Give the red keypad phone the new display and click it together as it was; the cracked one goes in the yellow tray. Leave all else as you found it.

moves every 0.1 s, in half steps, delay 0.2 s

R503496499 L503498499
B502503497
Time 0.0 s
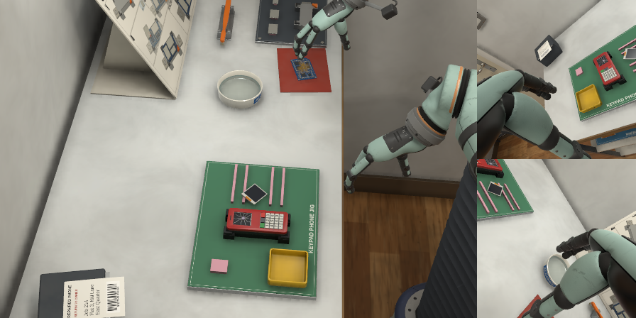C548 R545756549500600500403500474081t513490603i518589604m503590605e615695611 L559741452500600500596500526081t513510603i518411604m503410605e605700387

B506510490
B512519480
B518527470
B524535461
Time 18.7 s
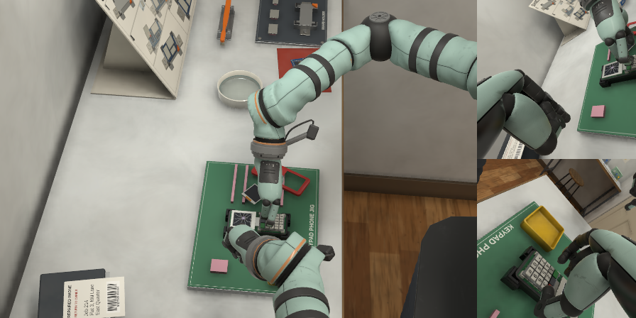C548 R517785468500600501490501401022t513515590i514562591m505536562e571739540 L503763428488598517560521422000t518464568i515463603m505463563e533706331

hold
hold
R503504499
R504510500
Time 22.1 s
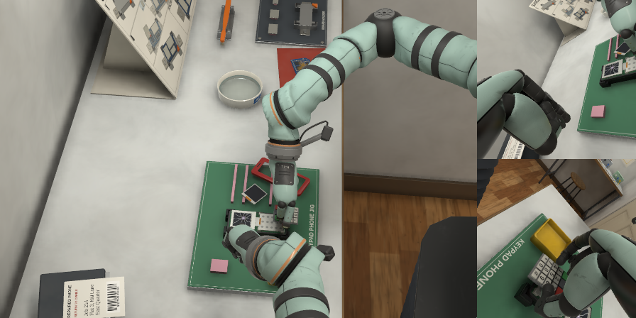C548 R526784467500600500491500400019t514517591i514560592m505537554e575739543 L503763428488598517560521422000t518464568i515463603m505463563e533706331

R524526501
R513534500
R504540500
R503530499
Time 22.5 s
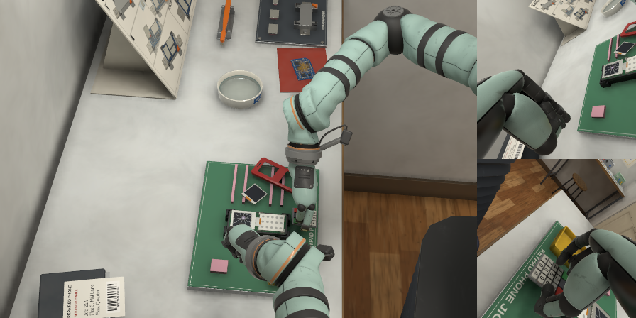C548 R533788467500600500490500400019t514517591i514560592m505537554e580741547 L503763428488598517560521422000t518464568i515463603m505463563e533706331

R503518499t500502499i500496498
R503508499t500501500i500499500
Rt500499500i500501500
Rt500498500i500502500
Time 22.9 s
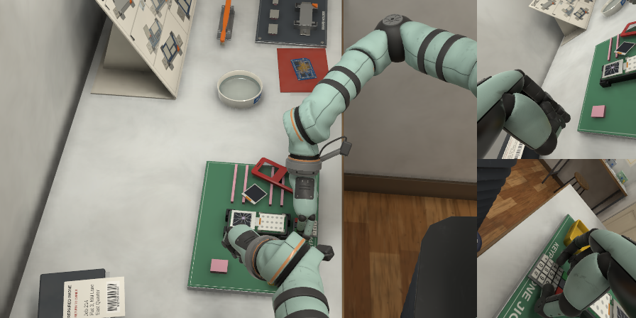C548 R534796467500600500491500400019t514517591i514560592m505537554e580745546 L503763428488598517560521422000t518464568i515463603m505463563e533706331

Rt500497500i500503500
Rt500497500i500504500m500500501
Rt499497500i499505500m500499504
Ri499503500m500500505
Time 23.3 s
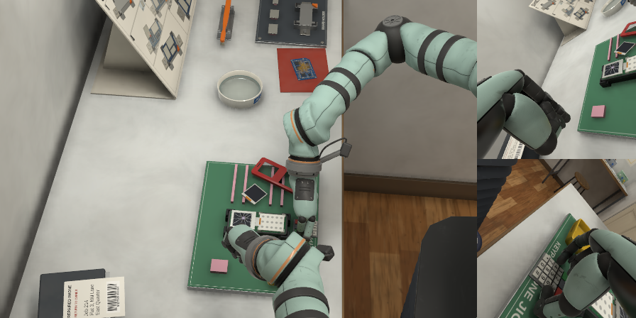C548 R534796467500600500490500400022t514515591i514562592m505537554e581746546 L503763428488598517560521422000t518464568i515463603m505463563e533706331

Rm500500505
Rm500500504
hold
Rm500500502
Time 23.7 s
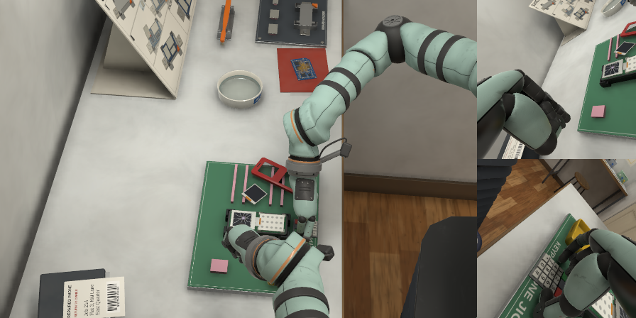C548 R534796467500600500491500400026t513513591i513565592m505537560e581746546 L503763428488598517560521422000t518464568i515463603m505463563e533706331

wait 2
R502486501t500501499i500499499
R502474501
R500462500
R496456498t501501500
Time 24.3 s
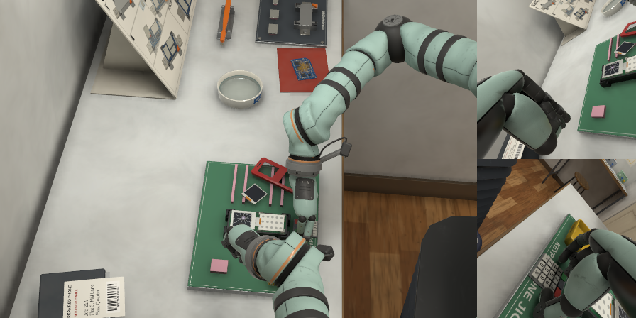C548 R534795468500600500490500400026t513513591i513565592m505537562e580745546 L503763428488598517560521422000t518464568i515463603m505463563e533706331

R489460499
R479468498
R468480497
R457490496
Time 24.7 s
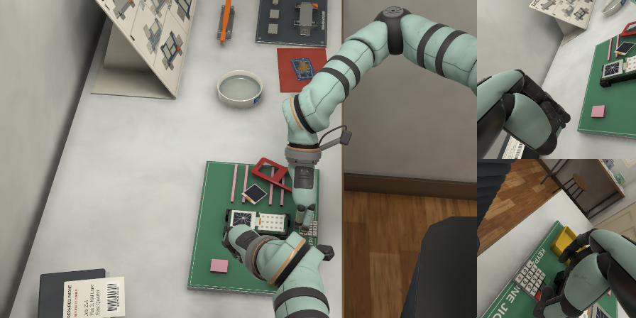C548 R532787467500600500490500400024t513514590i513564591m505537562e579740546 L503763428488598517560521422000t518464568i515463603m505463563e533706331

R453498496
R453502496
R467508499
R485512499
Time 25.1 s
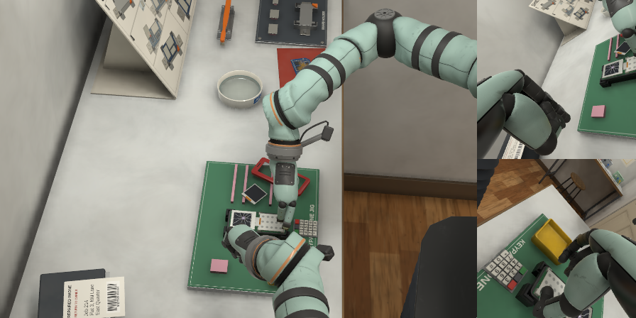C548 R523785467501600500491500400024t514514590i513564591m505537562e573740542 L503763428488598517560521422000t518464568i515463603m505463563e533706331

R496508500
R500500500
hold
hold
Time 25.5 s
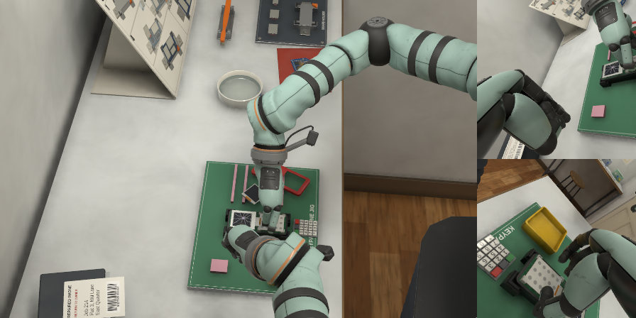C548 R518787466501600500491500400024t514514590i513564591m505537562e571741539 L503763428488598517560521422000t518464568i515463603m505463563e533706331

R502502501500498500500
R500508500
R501512498
R503512499501500503500
R503508499
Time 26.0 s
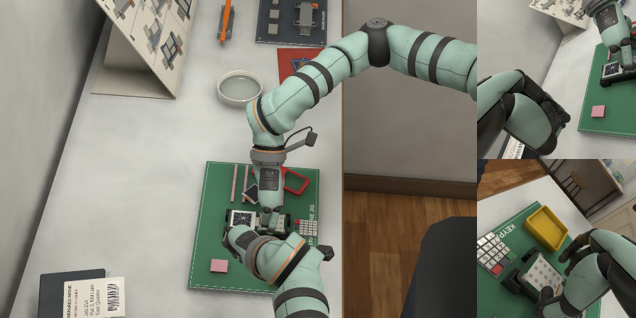C548 R517788466501600500491500400024t514514590i513564591m505537562e570742539 L503763428488598517560521422000t518464568i515463603m505463563e533706331

R503504499
hold
R502498501
Rt500502500i500498500
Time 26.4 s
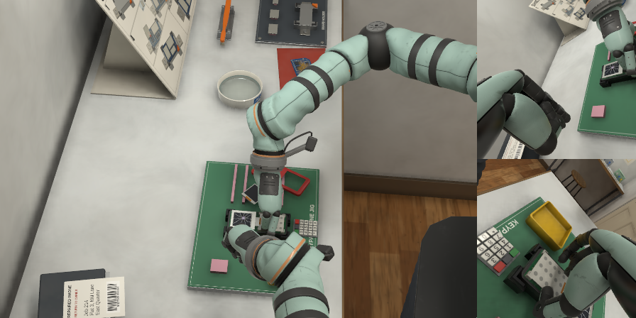C548 R517791466499600500491500400024t514514590i513564591m505537562e571744538 L503763428488598517560521422000t518464568i515463603m505463563e533706331

Rt500504500i500495500
hold
Rt500503500i500495500
Rt500502500
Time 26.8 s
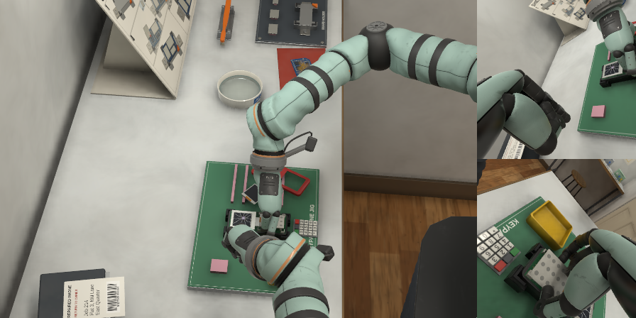C548 R517791466499600500491500400021t514516590i514561591m505537562e571744538 L503763428488598517560521422000t518464568i515463603m505463563e533706331

Rt500502500
Rt501503500i500499500
Rt500501500i500498500
Rt501503500i501496499m500500497
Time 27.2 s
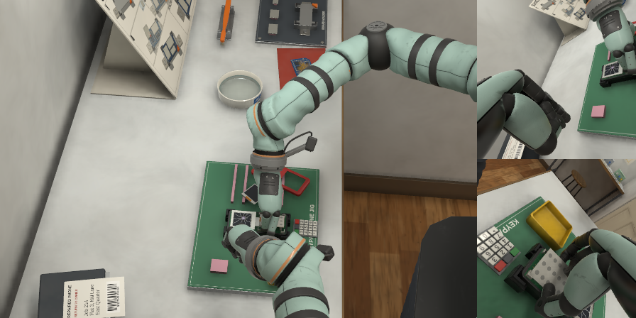C548 R517791466499600500491500400017t513518590i514558591m505537562e571743538 L503763428488598517560521422000t518464568i515463603m505463563e533706331

hold
Rt500503499
R503496499t500503500m500500497
R503494499
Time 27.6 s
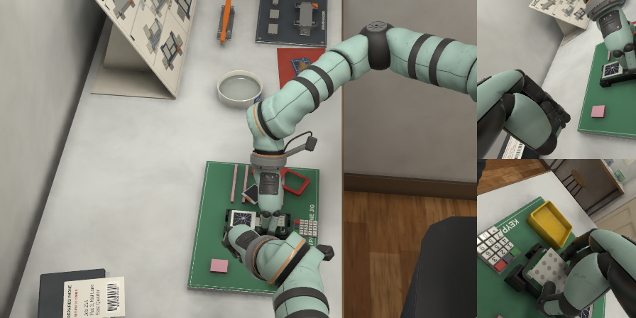C548 R517791466499600500491500400013t514520590i515555591m505537560e571743538 L503763428488598517560521422000t518464568i515463603m505463563e533706331

R503490499i499501500m500500497
R503484499m500500499
R502482501t500499500i499503501m500500505
R502482501
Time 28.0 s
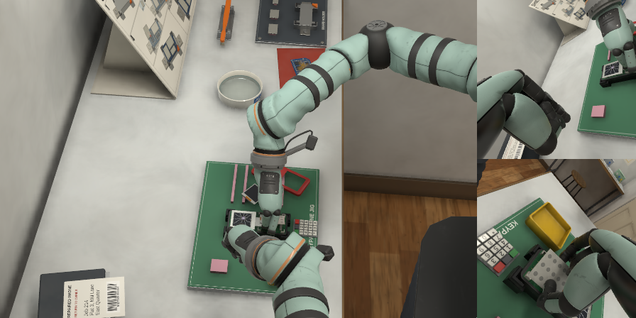C548 R517790466499600500492500400011t514522590i515555590m505537557e571743538 L503763428488598517560521422000t518464568i515463603m505463563e533706331

Rm500500505
hold
hold
R503496499
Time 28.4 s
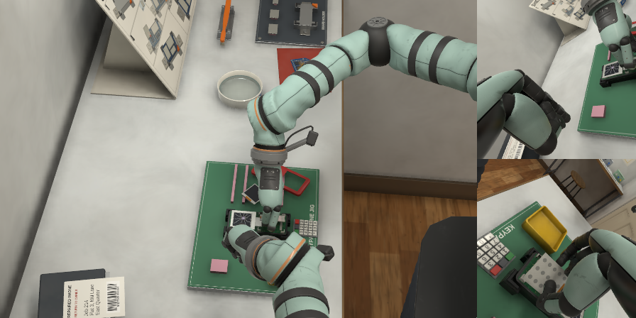C548 R517787466499600500491500400013t514522590i514557591m505537562e571741539 L503763428488598517560521422000t518464568i515463603m505463563e533706331

hold
hold
Rt499494500i499506500
Rt499492501i499507500
hold
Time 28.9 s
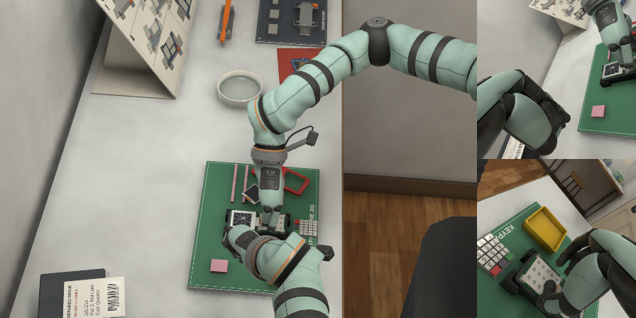C548 R518787466499600500491500400013t514522590i514557591m505537562e571741539 L503763428488598517560521422000t518464568i515463603m505463563e533706331

Rt500497500
hold
hold
hold
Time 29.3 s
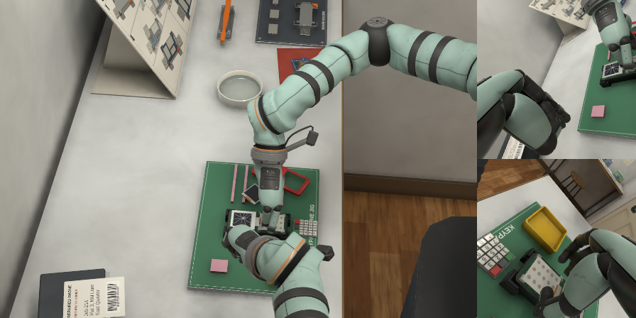C548 R518787466499600500491500400024t513514590i513564591m505537562e571741539 L503763428488598517560521422000t518464568i515463603m505463563e533706331

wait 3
R502504501
R502510501501500498500
R502512501
R501512498
R503508499
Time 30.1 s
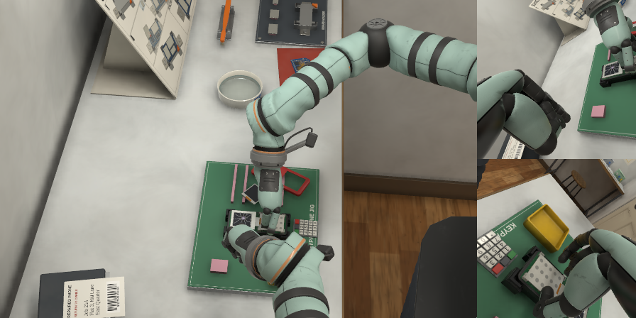C548 R517789466500600501491501400024t513514590i513564591m505537562e570742539 L503763428488598517560521422000t518464568i515463603m505463563e533706331

R503504499
hold
hold
Rt500502500i500497500
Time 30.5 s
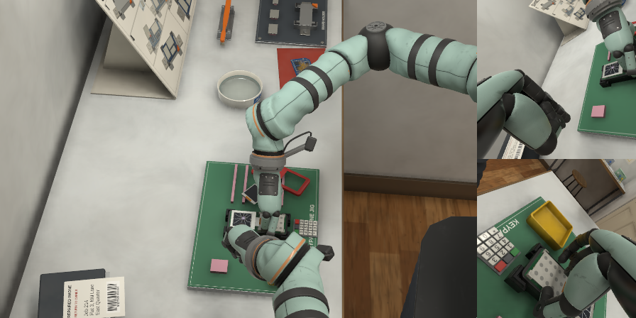C548 R517791466500600501491501400024t513514590i513564591m505537562e571743538 L503763428488598517560521422000t518464568i515463603m505463563e533706331

Rt501504500i501495500
hold
Rt500499500i500499500
R503498499t500502499i500498499m500500499
Rt500503499i500497499m500500497
Rt500504499
R502496501i501496499m500500497
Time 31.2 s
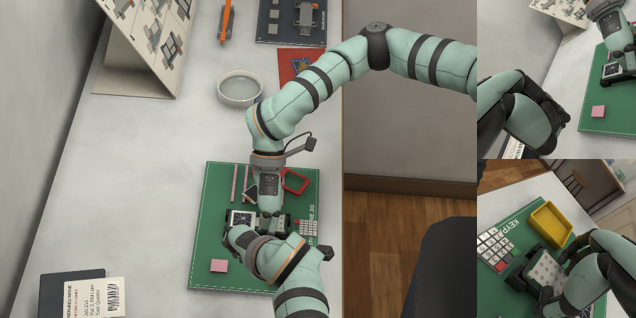C548 R517791466500600501491501400021t514515590i514561591m505537562e571743538 L503763428488598517560521422000t518464568i515463603m505463563e533706331

R503492499m500500497
R503488499
R503484499m500500497
R503482499
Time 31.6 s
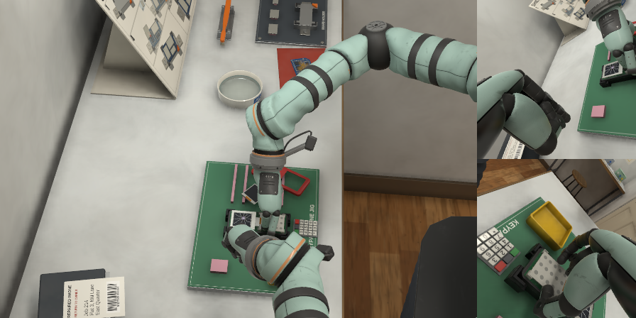C548 R517790466500600501491501400021t514516591i514561592m505537558e571743538 L503763428488598517560521422000t518464568i515463603m505463563e533706331

R503482499
R500488500m500501498
hold
hold
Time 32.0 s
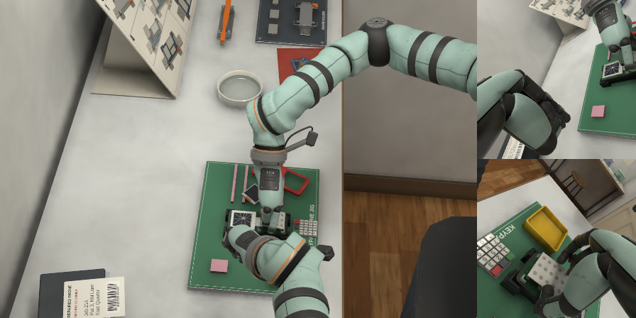C548 R518787466500600501491501400021t514516591i514561592m505537556e570741539 L503763428488598517560521422000t518464568i515463603m505463563e533706331

hold
R500488496
R497478487
R490480472
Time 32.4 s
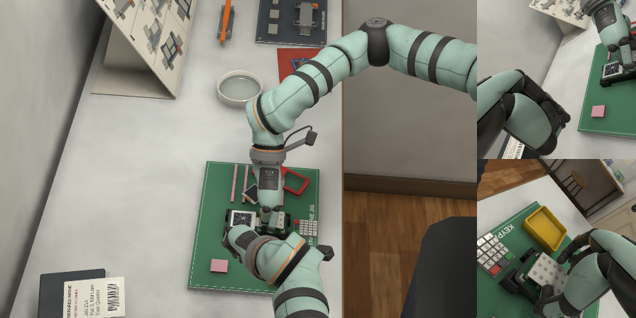C548 R517787466500600501491501400021t514516591i514561592m505538554e570741538 L503763428488598517560521422000t518464568i515463603m505463563e533706331

R481488459498500499500
R474492446
R472496441
R476502447
